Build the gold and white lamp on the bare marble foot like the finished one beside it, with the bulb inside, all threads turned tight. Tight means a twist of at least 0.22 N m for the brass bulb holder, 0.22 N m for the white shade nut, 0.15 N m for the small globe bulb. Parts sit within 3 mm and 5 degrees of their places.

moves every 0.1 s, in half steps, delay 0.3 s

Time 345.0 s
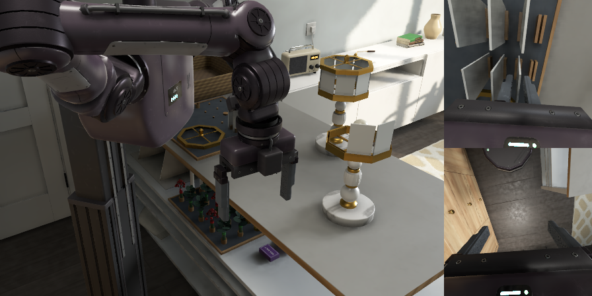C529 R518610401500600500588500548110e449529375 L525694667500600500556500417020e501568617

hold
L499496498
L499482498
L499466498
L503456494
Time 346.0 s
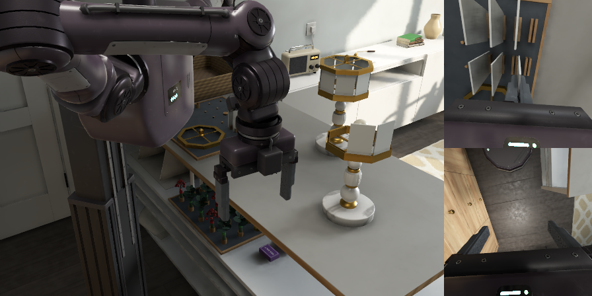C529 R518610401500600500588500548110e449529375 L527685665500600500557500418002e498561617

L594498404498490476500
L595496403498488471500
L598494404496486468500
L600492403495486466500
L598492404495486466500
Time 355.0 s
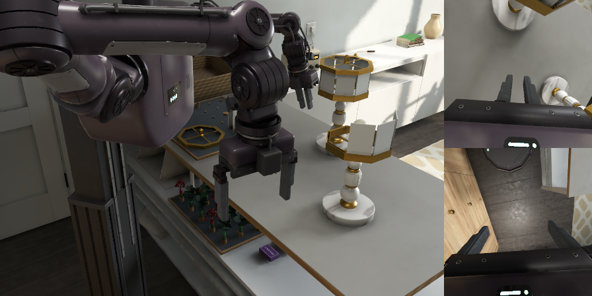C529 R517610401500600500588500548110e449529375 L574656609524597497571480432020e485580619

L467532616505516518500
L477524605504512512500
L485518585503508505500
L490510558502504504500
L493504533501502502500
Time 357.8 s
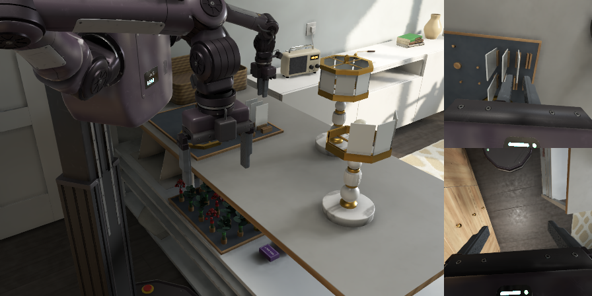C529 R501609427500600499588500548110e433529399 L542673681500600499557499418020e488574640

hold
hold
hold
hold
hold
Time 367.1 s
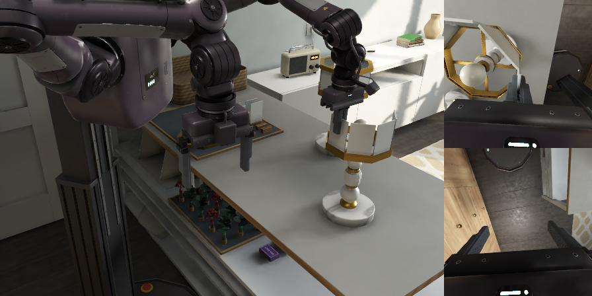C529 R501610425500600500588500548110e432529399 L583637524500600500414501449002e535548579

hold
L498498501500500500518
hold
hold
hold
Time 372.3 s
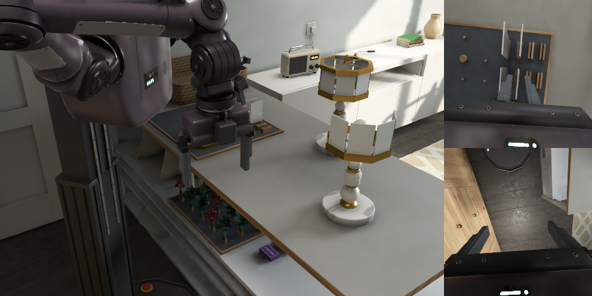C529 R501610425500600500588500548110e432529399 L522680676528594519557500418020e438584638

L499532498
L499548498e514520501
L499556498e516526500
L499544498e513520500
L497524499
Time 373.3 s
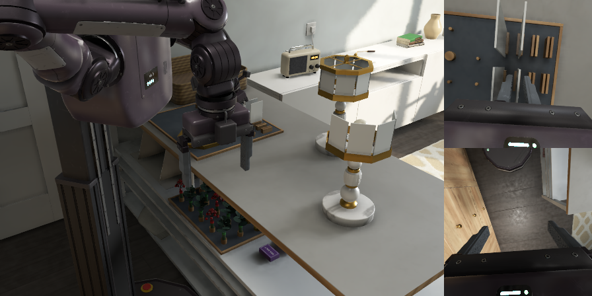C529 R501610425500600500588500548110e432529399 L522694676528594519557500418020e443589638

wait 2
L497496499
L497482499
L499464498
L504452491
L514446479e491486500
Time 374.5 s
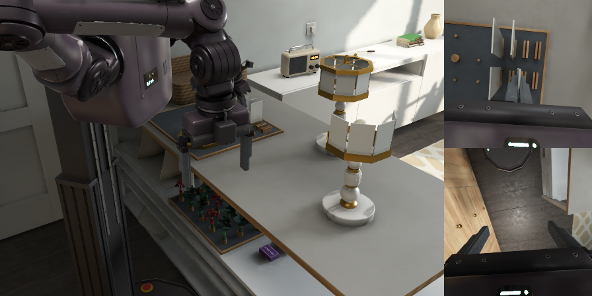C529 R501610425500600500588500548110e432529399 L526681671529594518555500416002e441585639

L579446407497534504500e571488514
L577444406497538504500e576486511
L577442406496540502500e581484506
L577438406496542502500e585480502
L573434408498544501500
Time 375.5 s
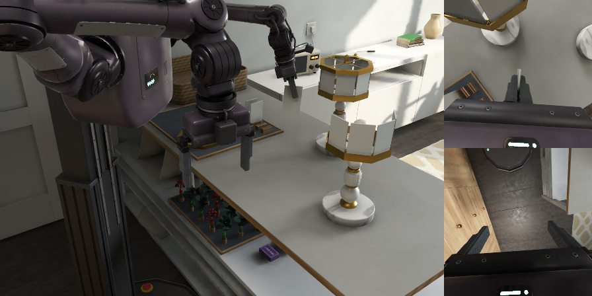C529 R501610425500600500588500548110e432529399 L570650621529596495489498401002e479576642

L562446396498544496500e588458453
L564460391498542496500
L566468390500540496500
L566480390500538496500
L566484390500534496500
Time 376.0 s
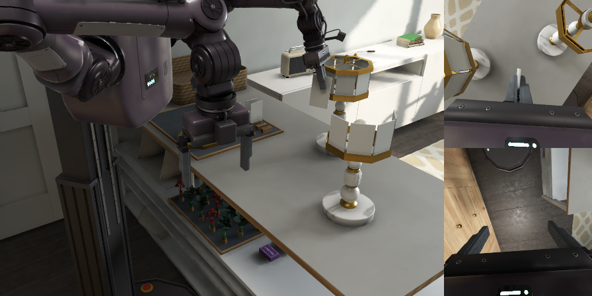C529 R501610425500600500588500548110e432529399 L588632594525595481448497415002e502566634

L559490398500530496500
L553494408500524496500
L546498421501518497500
L540500431501516497500
L533504444499512498500
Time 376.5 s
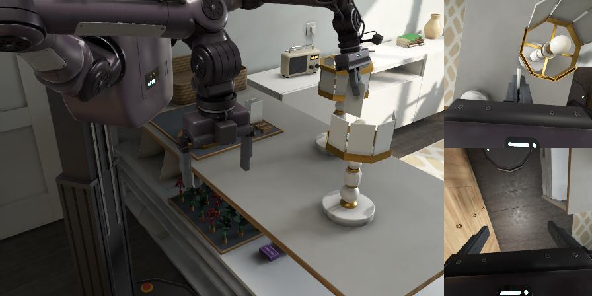C529 R501610425500600500588500548110e432529399 L607627564520594473422499438002e525559612

L526506456499506498500
L516510471
L508510482500500500500
L502506492
hold
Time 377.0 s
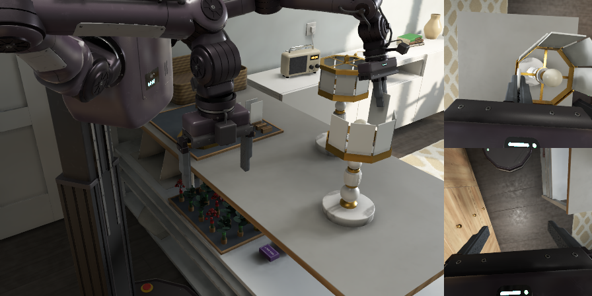C529 R501610425500600500588500548110e431529399 L619628546518594471414500449002e535558591

hold
hold
hold
L495498503
L496498505
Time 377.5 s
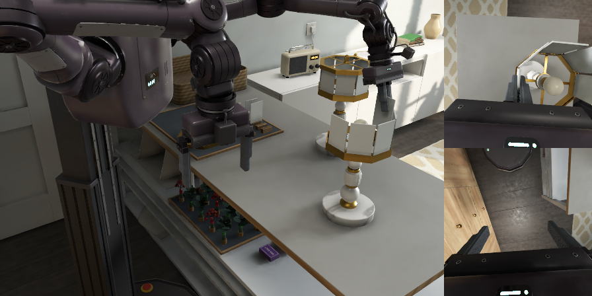C529 R501610425500600500588500548110e431529399 L621630543517594471414500449002e537559587

hold
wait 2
L496502500
L494506501
L494508501
L496508502
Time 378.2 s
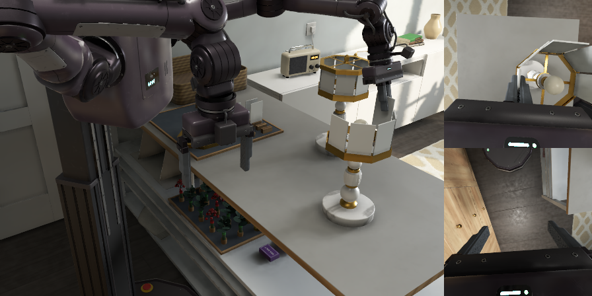C529 R501610425500600500588500548110e431529399 L621630544517594471414500449002e536559587

L496510502
L496510500
L496510500
L496510500
L496510500
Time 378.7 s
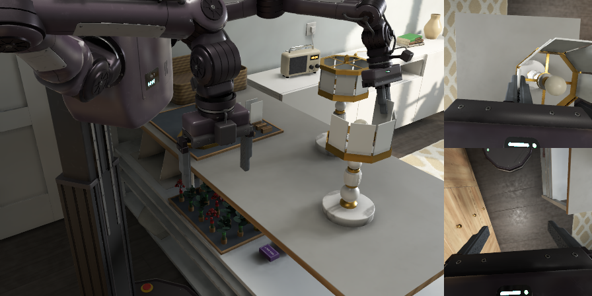C529 R501610425500600500588500548110e431529399 L620632544517594471414500449002e537560588

L496508500
L496508500
L496508500
L496506500
hold
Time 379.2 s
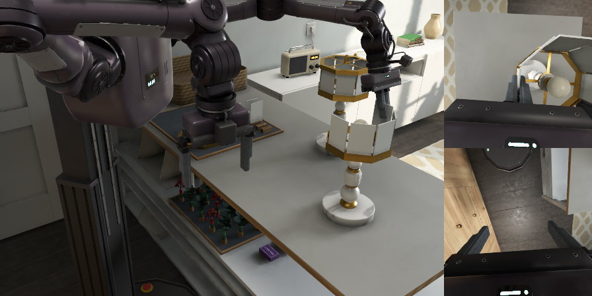C529 R501610425500600500588500548110e431529399 L620635544518594471414500449002e537562588

hold
L496502500500500500518
hold
hold
hold
L496498502
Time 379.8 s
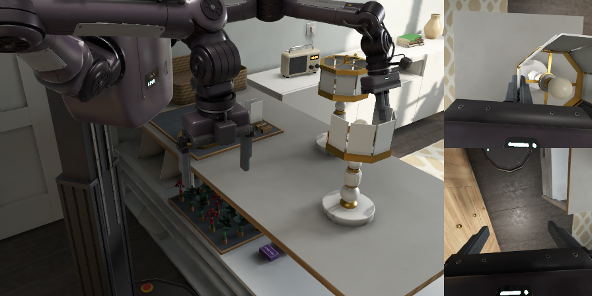C529 R501610425500600500588500548110e431529399 L621637544518594471414500449002e537562588

hold
L496488502
L496472500
L496452500
L497432499
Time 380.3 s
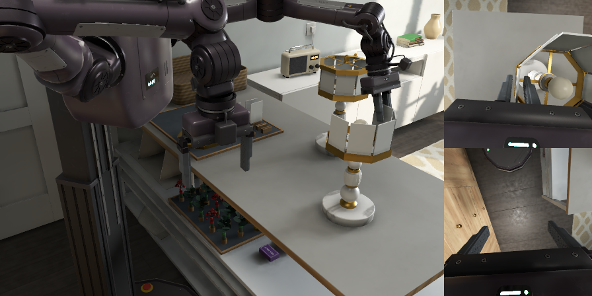C529 R501610425500600500588500548110e431529399 L620637544517594471414500449020e537562588

L491434509
L480454527
L466474555500496500500
L452486585500492500500
L442496608499484503500
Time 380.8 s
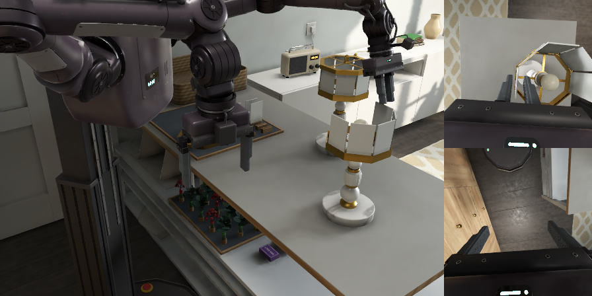C529 R501611425500600500588500548110e431529399 L620623545518594471414500449020e536556588

L437502616499476503500e440510600
L437506616499470503500e434514592
L438512613500468504500
L440518612499464507500
L443522613499462507500
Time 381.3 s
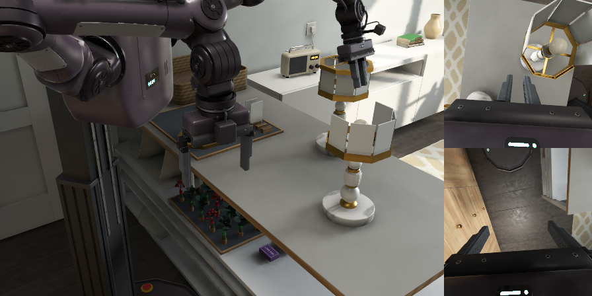C529 R501610426500600500588500548110e431529399 L606621571521594473423499436020e523556613

L444532614500460509500
L444540612500458509500
L447550608499456512500
L450560604500456513500
L449568600502456512500
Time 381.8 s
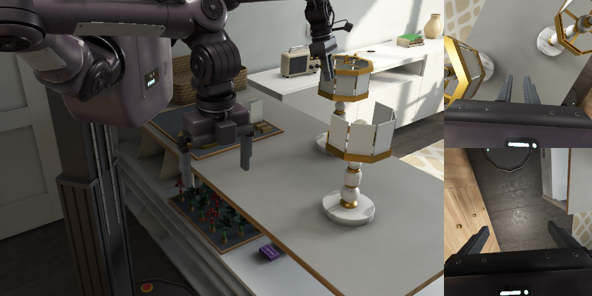C529 R501610425500600500588500548110e432529399 L590628603523595481451494413020e504564632

L450570597503456514500
L447568596503456514500
L441566598503456514500
L435562599503458514500
L434556597504458512500
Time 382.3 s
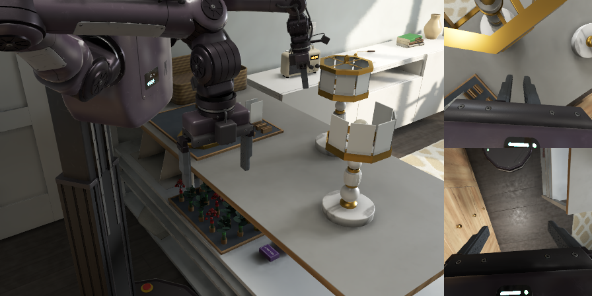C529 R501610425500600500588500548110e432529399 L576646632517598490493491401020e492571639

L431552596504460512500
L430550597504464512500
L430548597503466510500
L429548595502470508500
L431544587503476505500
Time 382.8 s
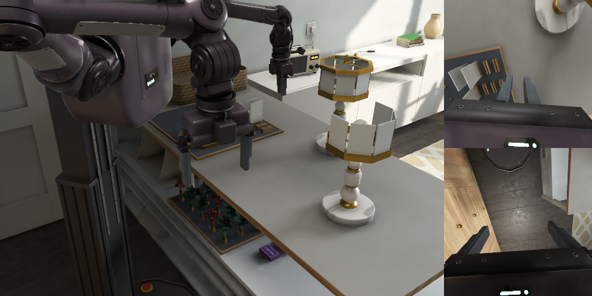C529 R501610426500600500588500548110e432529399 L558663660506600498533496406020e486573641

L439540576502480504500
L453536557501486502500
L472528536
L486518517
L493506504
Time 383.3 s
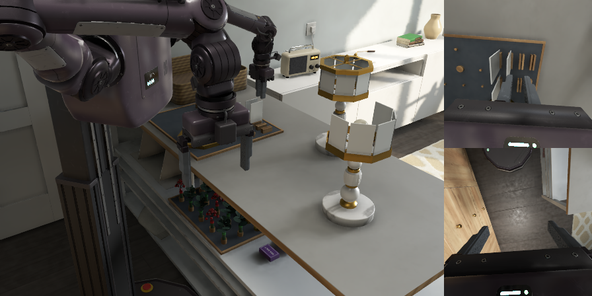C529 R501610426500600500588500548110e432529399 L540676684500600500556500417020e488574640

hold
L496496497500500500500
L497498499
hold
hold
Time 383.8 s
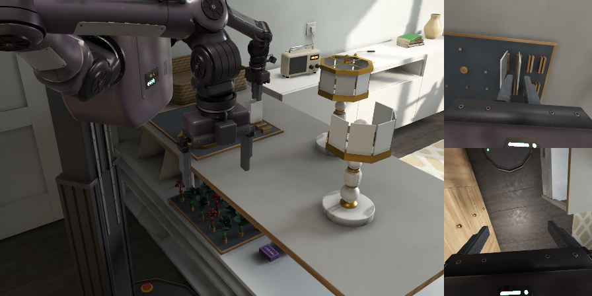C529 R501610425500600500588500548110e432529399 L538680688500600500557500418020e490574639

hold
L498496496
L499496494
hold
hold
hold
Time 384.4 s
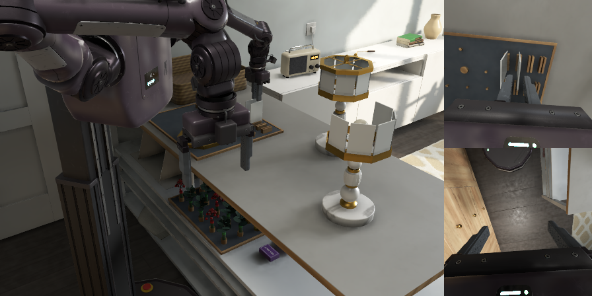C529 R501610425500600500588500548110e432529399 L538680688500600500557500418020e490575639

L497514499
L497534499
L499548498
L499554498e531530486
L497544499
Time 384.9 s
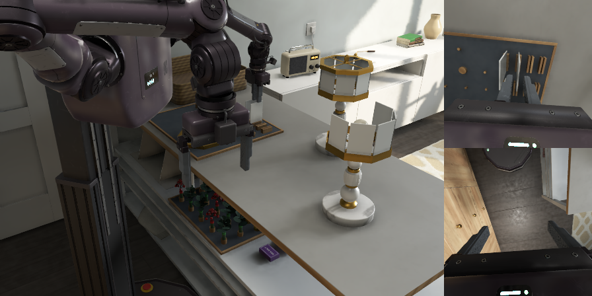C529 R501610425500600500588500548110e432529399 L538683687500600500557500418020e491575639

L493532499
L496512497
L497500499500500500480
L497498499
hold
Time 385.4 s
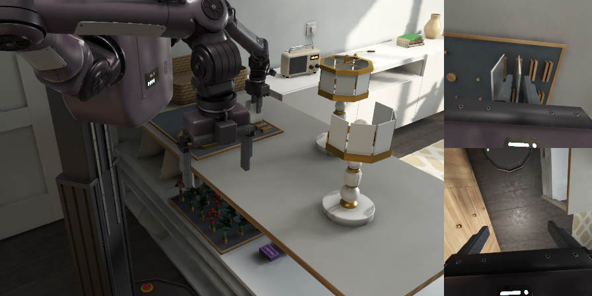C529 R501610426500600500588500548110e432529399 L538694687500600500557500418020e497580636

hold
hold
hold
L497494499
L497480499
L499466498
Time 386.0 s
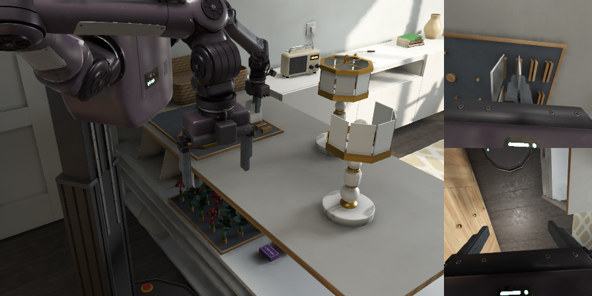C529 R501610425500600500588500548110e432529399 L538694687500600500557500417002e497581636

L501452490
L506446477
L517448448499498498500
L530454420499496498500
L540454401495494496500
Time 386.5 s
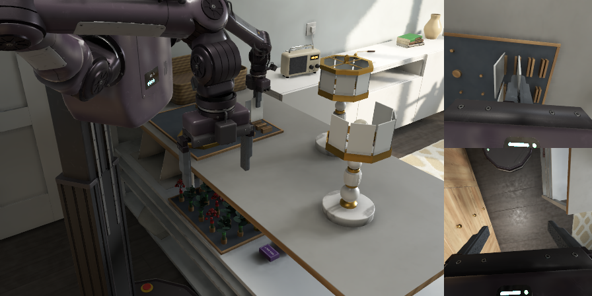C529 R501610426500600500588500548110e432529399 L539686686500600500557500418002e494577638

L546452391494490494500
L548452388493486492500
L550454387492486493500
L551454388492484493500
L552450390491482491500
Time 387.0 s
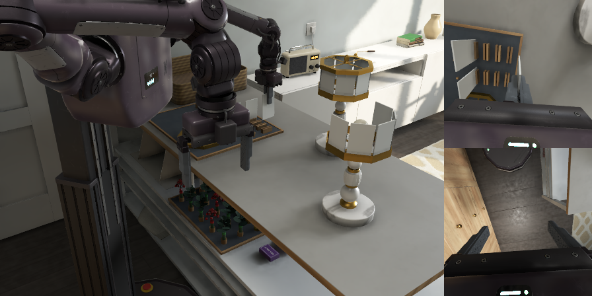C529 R501610425500600500588500548110e432529399 L550673662504600498562496421002e484572642

L554446394492482493500
L555442395493482495500
L554438398494482497500
L549434401495480498500
L540434397496480502500
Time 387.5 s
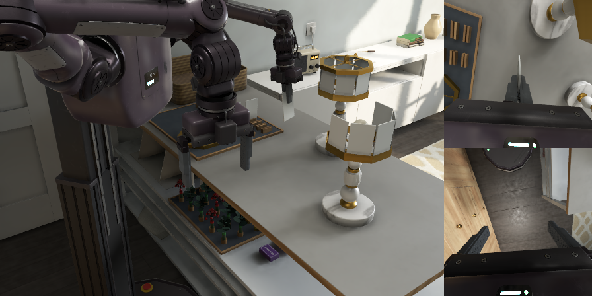C529 R501610425500600500588500548110e432529399 L565660632512599492573486433002e484571641

L530436395498480505500
Re504498503 L518448406501482506500e561488470
L510462417501486506500e550476471
L508464423500488504500e548464467
L503462410502486508500e556448456
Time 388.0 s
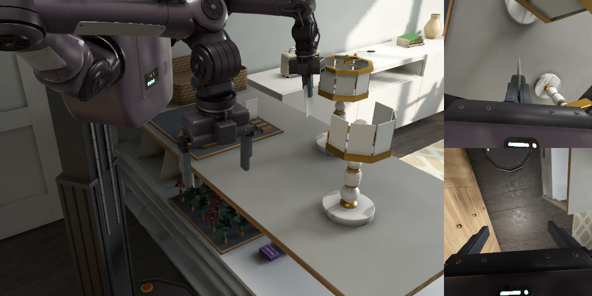C529 R501610425500600500588500548110e432529399 L577643603513599491584485449002e498571636

L503458392505482509500e570436435
L503458383506482511500e571434421
L502462381505484509500e564430411
L499470389504486507500e551432409
L498476399503488505500e539436408
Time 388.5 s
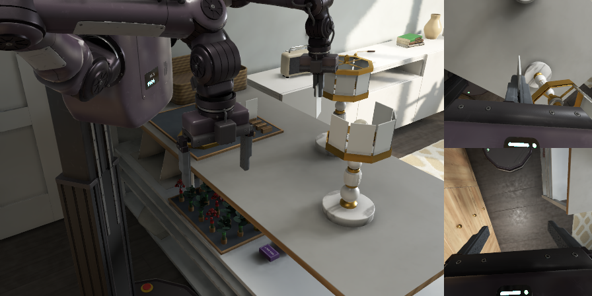C529 R501610426500600500588500548110e432529399 L579632578507600496592492461002e513560625

L497484415502490504500e530452416
L499492426501492502500e526476429
L499502439499494503500
L499512453
L498518471500498500500
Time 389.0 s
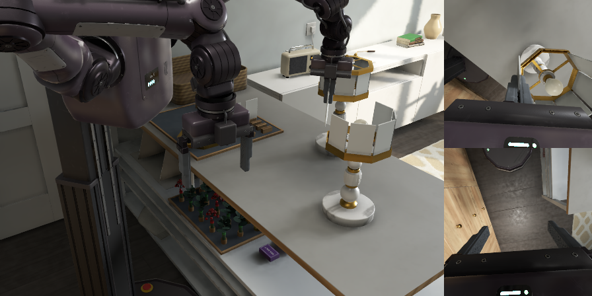C529 R501611425500600500588500548110e432529399 L580626550501600500596499472002e526542601

L497518486
L497512495
hold
hold
hold
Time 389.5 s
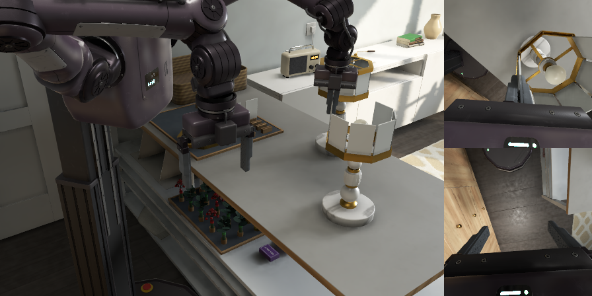C529 R501611425500600500588500548110e432529399 L580630540500600500597500475002e530543592

hold
hold
L497500504
L497500506
hold
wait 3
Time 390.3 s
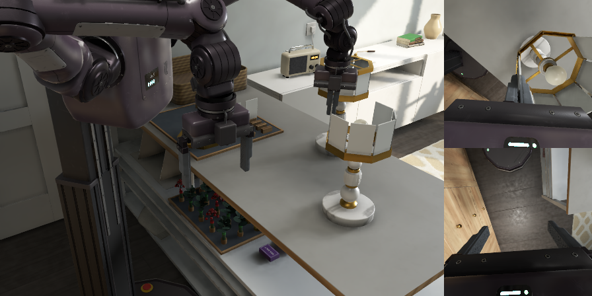C529 R501610425500600500588500548110e431529399 L580631540500600500597500475002e530543593

L498502501
L500506500
L498510501500498500500
L498510501
L498510501
L496508502
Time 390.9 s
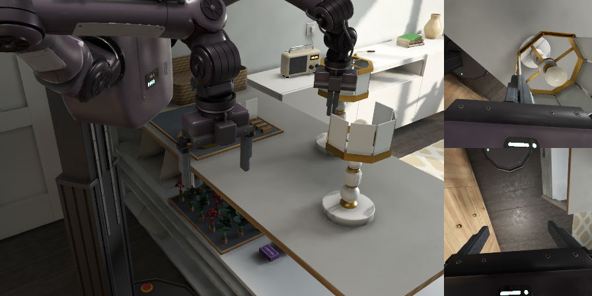C529 R501610425500600500588500548110e431529399 L580632540500600500597500475002e530544593

L496508502
L498510501
L498510501
L498510501
L498508501
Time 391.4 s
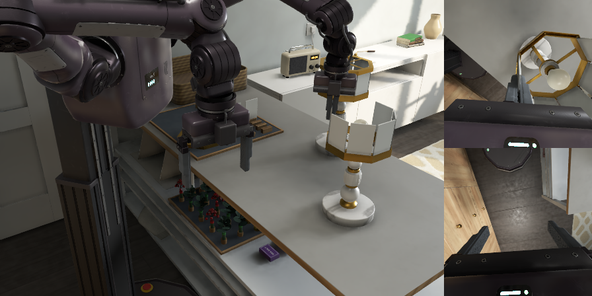C529 R501610425500600500588500548110e431529399 L580635540500600500597500476002e531545593

L496508502
hold
hold
hold
L498498501500500500518
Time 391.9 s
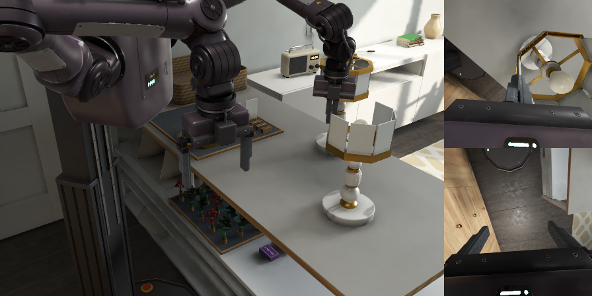C529 R501610425500600500588500548110e431529399 L580637540500600500597500476002e532546592

hold
hold
hold
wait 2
L498492501
L498476501
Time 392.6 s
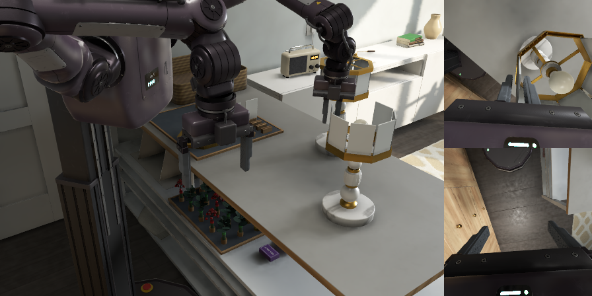C529 R501610425500600500588500548110e431529399 L580637540500600500597500476020e532547592

L496450502
L496424502e486460491
L495424516e478450496
L491448543e475466520
L487484577499502498500e472492554
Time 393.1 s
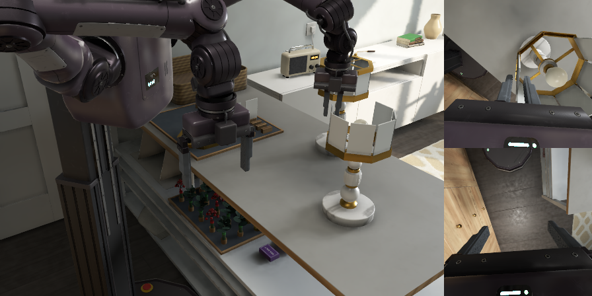C529 R501610425500600500588500548110e431529399 L580630540500600500597500476020e531544593

L485516608496506497500e467516582
L481536626496510497500e461538596
L481546629495514496500
L480552622494516494500
L478554616494516494500
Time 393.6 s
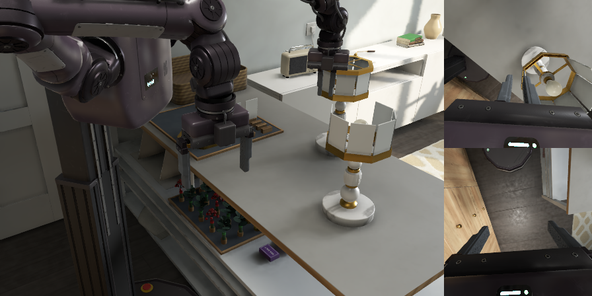C529 R501611425500600501588500548110e432529399 L578623559501600498596498473020e522539605

L477556613496516493500e440580571
L475558614496518493500e435596565
L470562614497520495500e436586550
L465568612500520496500
L457570602500520496500
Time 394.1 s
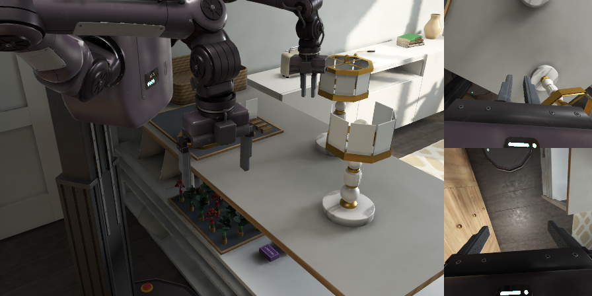C529 R501611425500600500588500548110e432529399 L572639592506600492590491458020e505557630

Re505498502 L445568596503520496500e434534522
L430564590506522499500e431518519
L416558593507522501500e427508517
L413546595505520502500e427500512
L414536598506520503500e440496507
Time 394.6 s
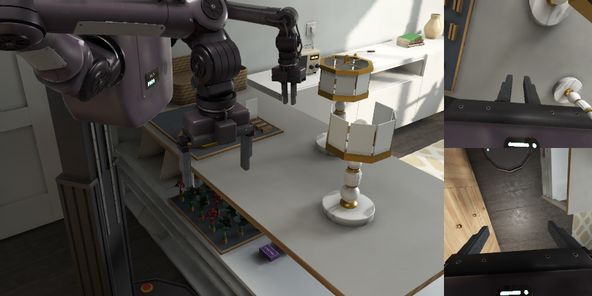C529 R501610426500600500588500548110e432529399 L560658621508599490581488442020e486575641

L416530602508520502500e451488506
L420526604509518504500
L421524606507516505500
L424524607505516504500
L428526602505514504500
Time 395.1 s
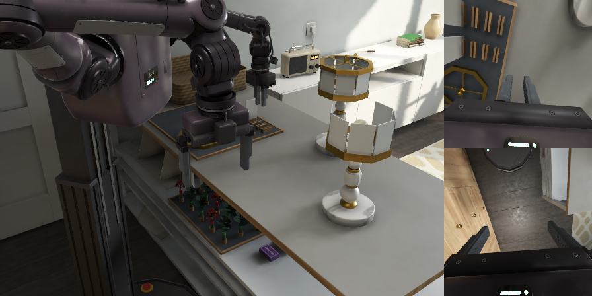C529 R501610426500600500588500548110e432528399 L537670650504600496568494427020e467575644

L437524591505510502500e494502501
L449522570503508501500
L466520546
L482514526502504499500
hold
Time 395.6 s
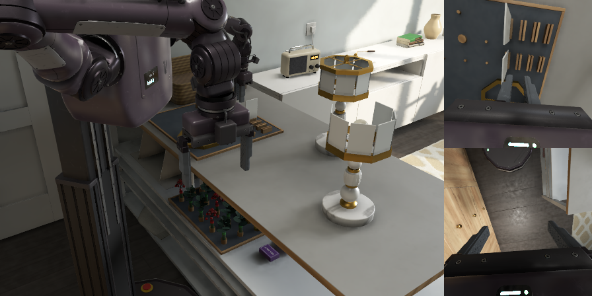C529 R501610426500600500588500548110e432529399 L518677677500600500558500419020e462572644

hold
L497498499
hold
hold
hold
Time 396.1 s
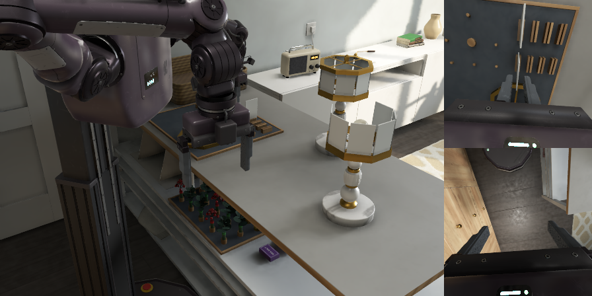C529 R501610425500600500588500548110e432529400 L515680682500600500556500417020e463572644

L498498496
L499498494
hold
hold
hold
L497514499
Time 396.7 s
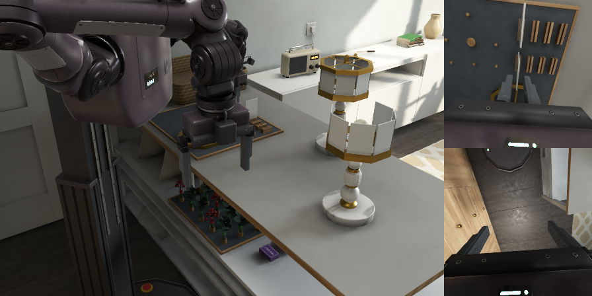C529 R501610425500600500588500548110e432529400 L515680682500600500556500417020e463572644

L497534499500498500500
L499548498
L499556498
L497544499
L497524499
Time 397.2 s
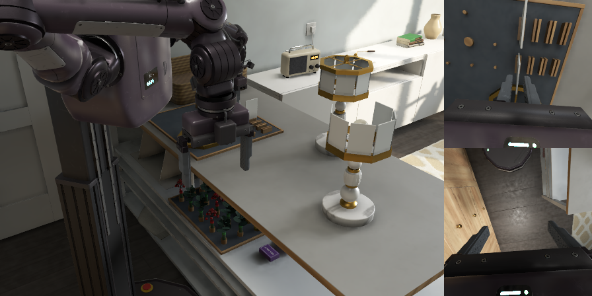C529 R501610425500600500588500548110e432529400 L515685682500600500557500418020e465573644

L497510499
L497500499500500500480
hold
L497498499
hold
